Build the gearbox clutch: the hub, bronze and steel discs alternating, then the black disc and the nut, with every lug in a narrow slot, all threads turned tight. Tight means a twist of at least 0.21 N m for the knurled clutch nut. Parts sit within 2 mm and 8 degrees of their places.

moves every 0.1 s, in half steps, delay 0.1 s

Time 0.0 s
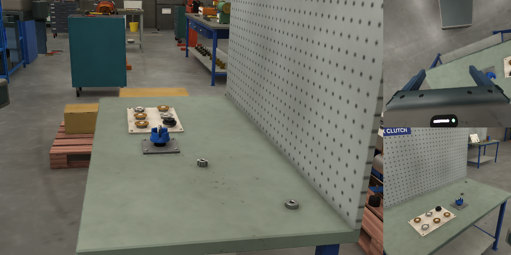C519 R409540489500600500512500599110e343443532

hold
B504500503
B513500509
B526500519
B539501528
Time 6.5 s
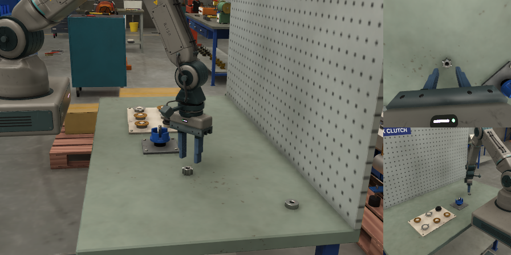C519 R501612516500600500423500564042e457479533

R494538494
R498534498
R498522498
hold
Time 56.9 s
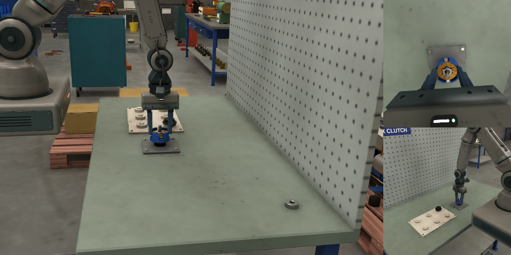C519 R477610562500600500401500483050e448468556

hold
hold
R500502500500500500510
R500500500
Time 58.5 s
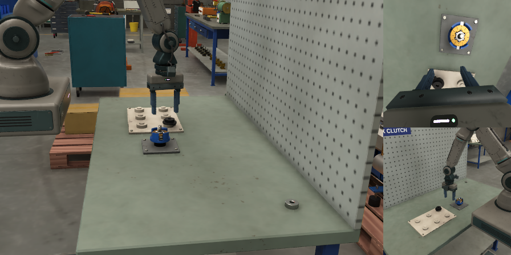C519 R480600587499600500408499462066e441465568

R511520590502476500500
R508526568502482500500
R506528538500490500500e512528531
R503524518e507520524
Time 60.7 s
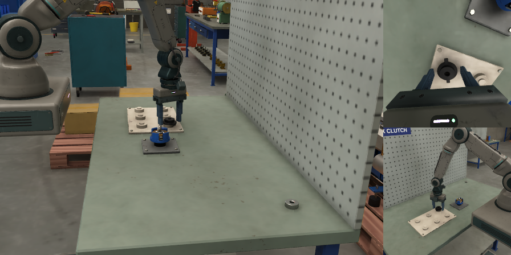C519 R483617608500600501417500444066e449480583

R500500500500500500460
R500500500500500500490
R500492500500500500490
R498476500500500500490
R498454496500504498500
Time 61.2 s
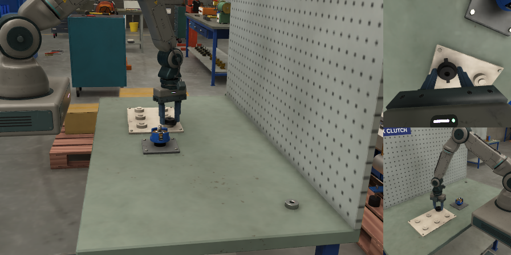C519 R483616608500600500417500444050e449480583

R497436488500508500500
R499432478500512500500
R496442464500514500500
R493462448500518500500
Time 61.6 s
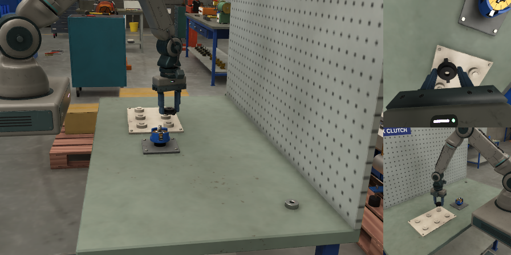C519 R482605606500600500414500448050e444472578

R490480430500520500500
R489490412500522500500
R488496398500524500500
R486498393500526502500
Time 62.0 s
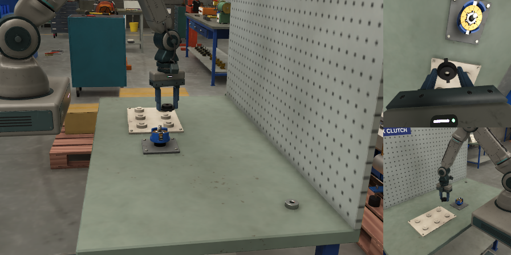C519 R480600590500600501407501463050e441464567

R486500391498526502500
R487500401498522500500e498488458
R488502419500516500500e500492464
R491506442500510500500e502498472
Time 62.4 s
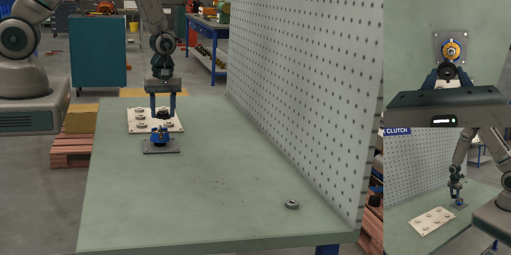C519 R478600571500600500402500478050e441462559

R496510466
R499510486
hold
hold
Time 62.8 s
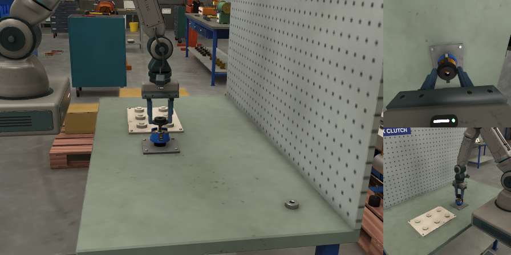C519 R477602562500600500402500483050e442462555

hold
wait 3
R498500498500502500500
hold
R500498500
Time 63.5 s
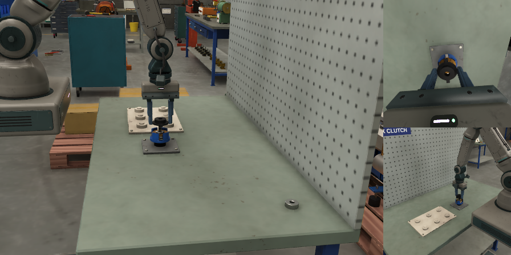C519 R477602562500600500401500483050e442463555

hold
R500500500
R498506498
R498510496
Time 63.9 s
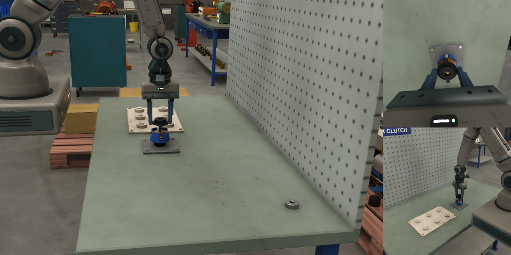C519 R477602562500600500401500483050e442463555

R500510498
R500508500
R500508500
R500510500
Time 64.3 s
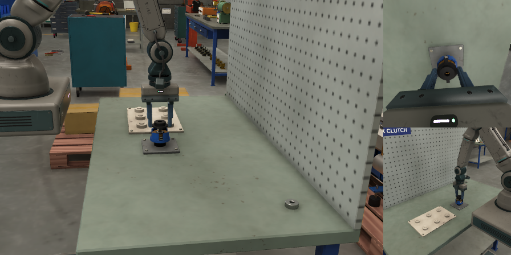C519 R477604562500600500401500483050e444464555

R500510500
R500510500
R500508500
R500508500
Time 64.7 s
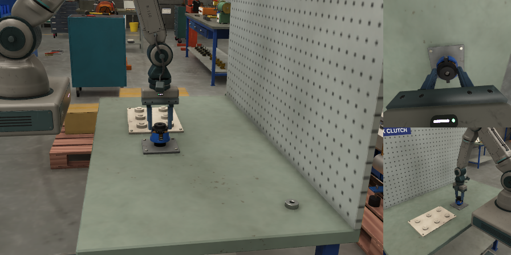C519 R477606562500600500401500483050e446466556

R500510500
R500510500
R500510498
R500506498
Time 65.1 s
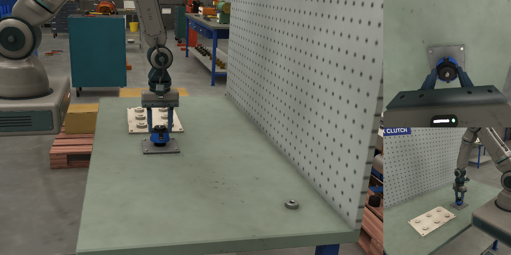C519 R477609562500600500401500483050e447467556

hold
hold
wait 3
R500502498500500500510
R500500498
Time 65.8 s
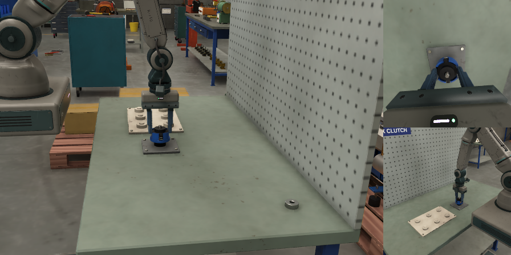C519 R477609562500600500401500483053e448468556

hold
R500496500
R498482502
R500468500500500500496
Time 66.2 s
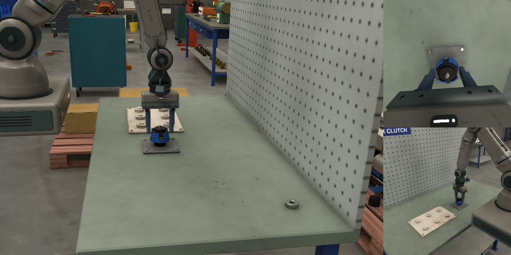C519 R477609562500600500401500483060e448468556

R511460487
R525462473498498500490
R545474451496494498500
R562486432492490498500
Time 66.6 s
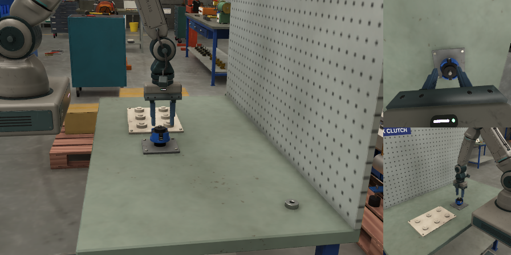C519 R481601558500600499402500482046e443463553

R572494418490488499500
R575498414488486499500
R575500414488486497500
R577500414488486497500
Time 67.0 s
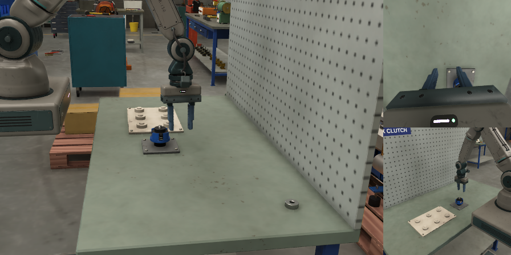C519 R496600542502600492404500473046e447466547

R579498414488484495500e529530478
R578498416488484495500e529534478
R578500416488484495500e527536473
R578500416488484495500e528540468
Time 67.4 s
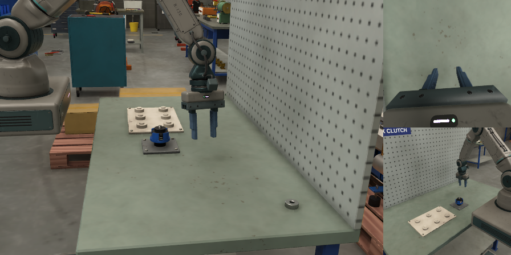C519 R513600524506599484407500463046e453473542

R579498414490486495500e526540467
R578498416490486495500e526542465
R578500416488484493500
R578500416488484493500
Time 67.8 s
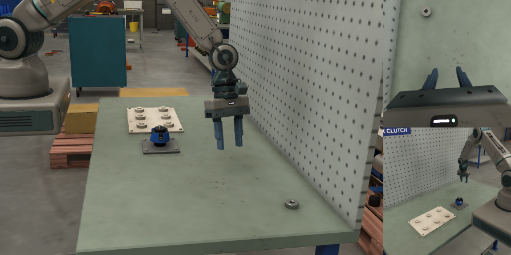C519 R529600506511597478412500453046e459481534

R580502418490484493500
R578504418490486493500
R574508422490486493500
R566514430490486493500
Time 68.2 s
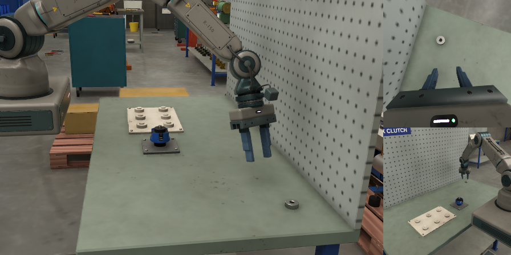C519 R546600489519594472417500444046e464493526

R559522441492488492500
R549530449494492494500
R536536462496494496500
R525540475
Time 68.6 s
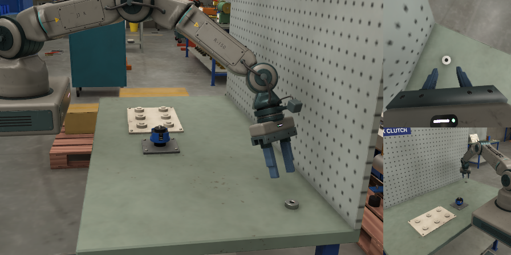C519 R558606477524592469422500438046e468508519

R515534487
R506526496
R502514500
hold
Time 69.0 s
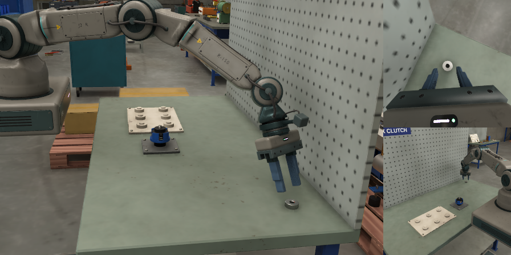C519 R560612475525592469423500437046e470519516

hold
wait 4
R502508496
R505520490
R507532486
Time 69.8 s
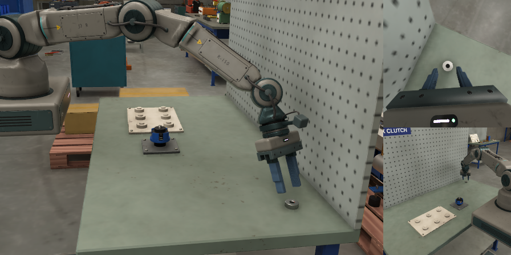C519 R561613475526591469423500437046e470520516

R509536485
R509530489500498498500
R506520494
hold
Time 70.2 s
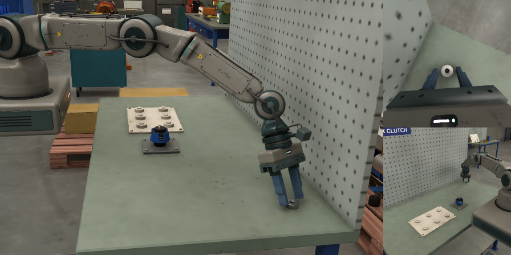C519 R562620472526592469423500437046e471529514

hold
R500500500500500500460
R500500500500500500460
R500500500500500500460
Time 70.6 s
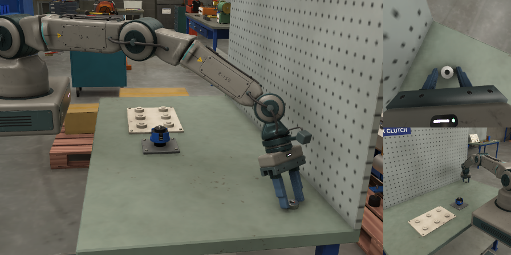C519 R563620471526591469423501436040e471531514

hold
R500498502
R496486506
R491466513
R481438523500496500500
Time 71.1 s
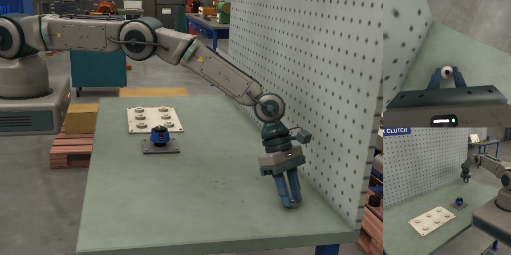C519 R562620472526591469423500436030e471529514

R472420534500492500500
R466420542500488500500
R462432544500484502500
R459452548500484502500
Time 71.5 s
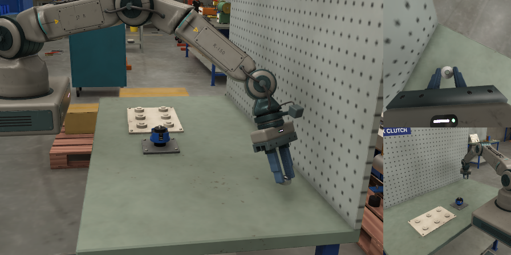C519 R557605478528591470426501432030e468507517

R455468551500484500500
R445486561500482500500
R438496569500480502500
R430500578500478502500
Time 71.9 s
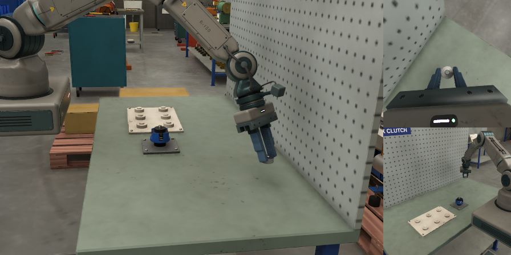C519 R547598489532591474435500424030e462490522

R424500580500476500500
R420500584500474500500
R420500584500476502500
R423500586500476502500
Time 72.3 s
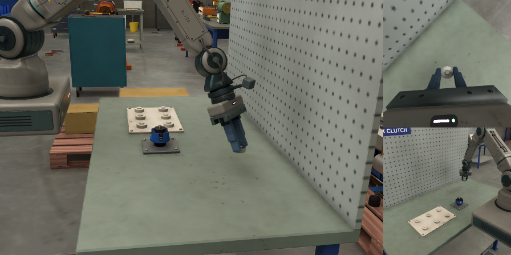C519 R531598505536591479450500414030e455477531

R423500586500476500500
R422500584500476500500
R422500584500474502500
R422502584500474502500e472474566
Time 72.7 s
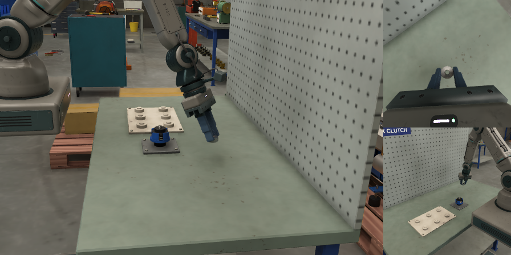C519 R515598523539591486466500406030e450469545

R420502584500476500500e470478568
R421500586500476500500e468480570
R423500586500476500500e464482570
R422500584500476502500e464486568
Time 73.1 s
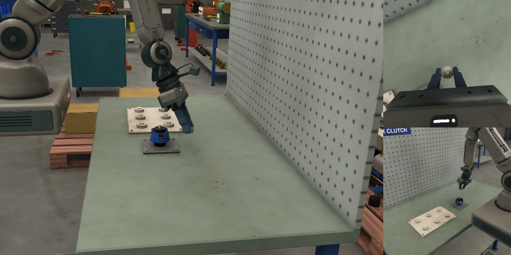C519 R498598541541591493483500401030e443464559

R426502580500478502500e461490564
R436502570500486500500e467494558
R447506555500492500500e475500551
R468508534e488504537
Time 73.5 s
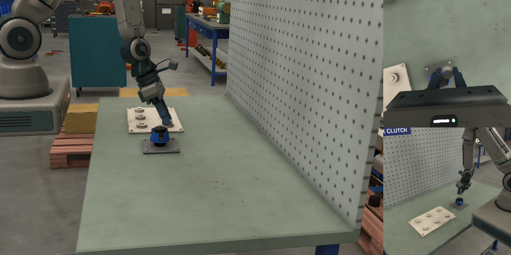C519 R482599557541591499498500400030e435462573

R483514519e499510524
Re505508510
hold
hold
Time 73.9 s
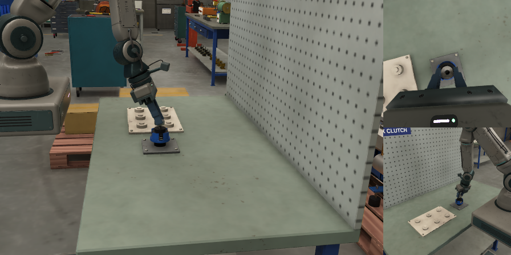C519 R478601562541591499499500400030e434463579

hold
R500500500
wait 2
R500500502
R500500504502500500500
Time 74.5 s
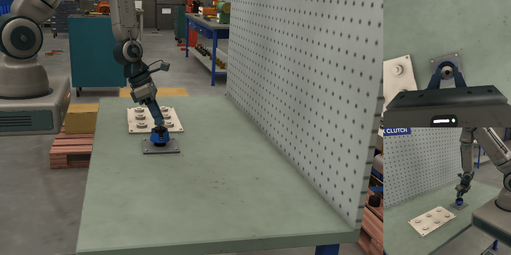C519 R478601562541591499499500400030e434463579

R502502504
R502504502
R500506500
R498506500
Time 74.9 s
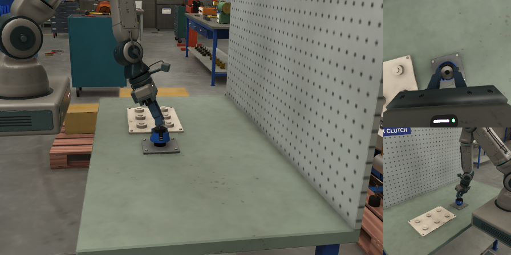C519 R478601562541591500499501400030e434463579

R498508500
R498508500
R498506500
hold
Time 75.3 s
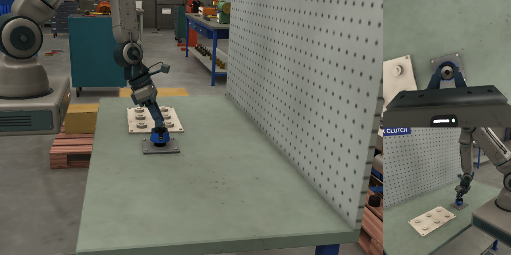C519 R478602562541591500499501400030e435464580

R498508500500498502500
hold
R500500500500500500500
hold
hold
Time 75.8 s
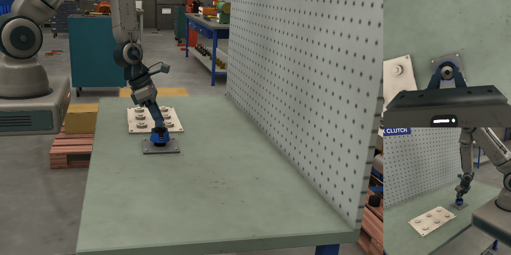C519 R478602562541591500500501400030e435464580

hold
hold
hold
R500500500500500500514
hold
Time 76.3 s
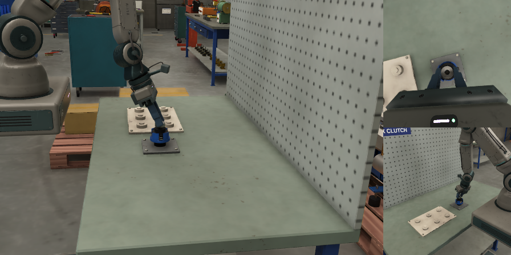C519 R478602562541591500499501400033e435464580

hold
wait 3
R500500500500500502500
R500502500501500512500
R498504500501500522500
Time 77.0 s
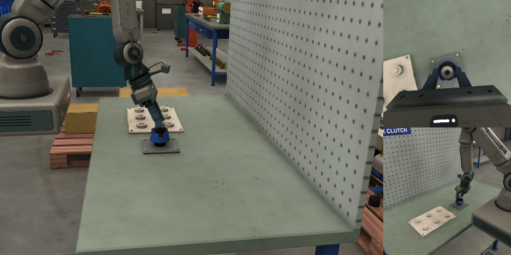C519 R478602562538592501500501400044e436464577

R498504498500502530500
R498504498500502532500
R498502498500500532500
R498502496502500532500
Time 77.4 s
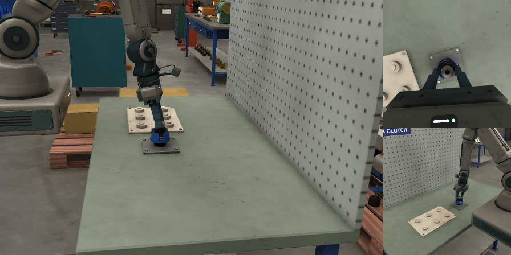C519 R477603562517598500499500400044e441462559

R498500498502500528500
R498500500501500524500
R498502502501500514500
hold
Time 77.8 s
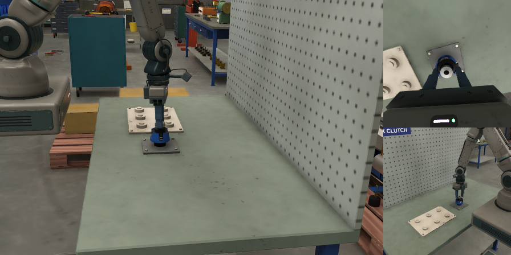C519 R477603562502600500499500400044e444464545

hold
R500500502500500500460
R500500500500500500460
R500500500500500500462
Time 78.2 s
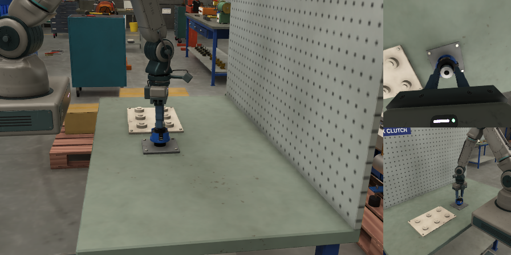C519 R477603562501600500499500400030e445464544

hold
hold
hold
R500500498500526500500
R500500498502556500500
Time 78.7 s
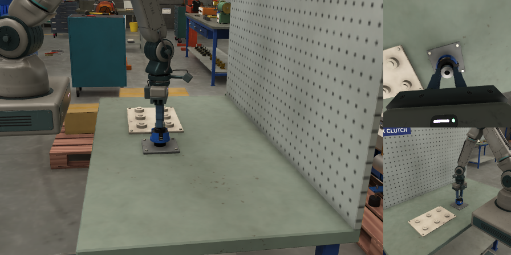C519 R477603562501600500493500400030e445464545

R500500498502582500500
R500500500502600500500
R500500500502608500500
R500500500502610500500
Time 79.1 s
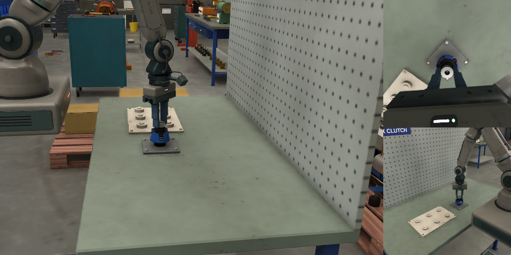C519 R477603562500600500440500420030e445464549

R500500500502610498500e494498536
R500500500502610498500
R500500500502608498500
R500498500502608498500
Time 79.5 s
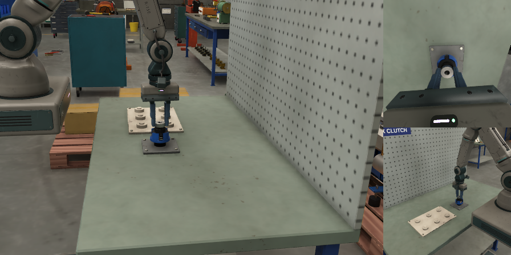C519 R477604562500600500400500497030e443464558

R500498500502608498500e492500536
R500498500502610498500
R500498500502608498500
R500498500500608498500
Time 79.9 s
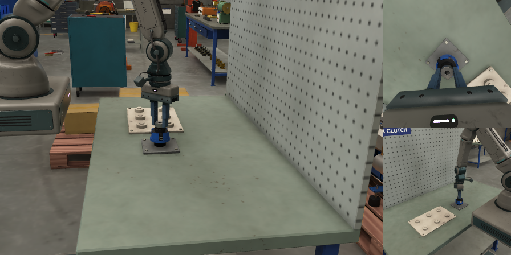C519 R477604562500600500421500562030e442464563

R500498500500608498500
R500498500500608500500
R500498500500608500500
R500498500502610500500e491510547
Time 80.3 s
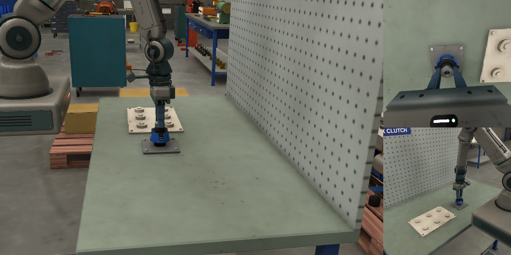C519 R477604562500600500498500600030e440465573

R500498500502610500500
R500498500502608500500
R500498500502608500500
R500498500502608498500
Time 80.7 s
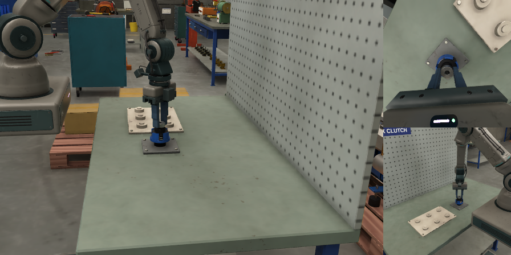C519 R477604562500600500562500578030e439468581

R500498500502610498500
R500498502502610498500
R500498502502610498500e490520541
R500498502502608498500
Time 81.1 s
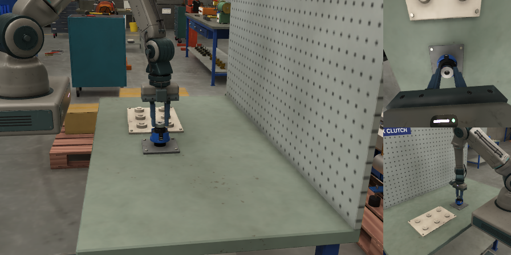C519 R477604562500600499599500510030e437471589

R500498502502608498500
R500498502502608498500
R500498500502610498500e490522537
R500498500502610498500
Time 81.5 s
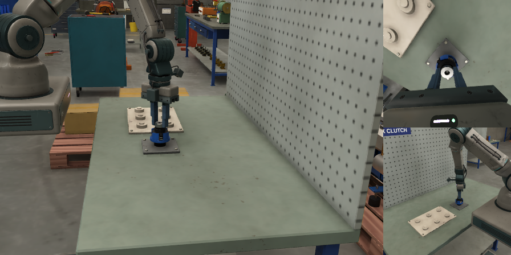C519 R477604562500600500578500437030e435476597

R500498502500610498500
R500498502500608500500
R500498502502608500500e490524531
R500498502502606500500
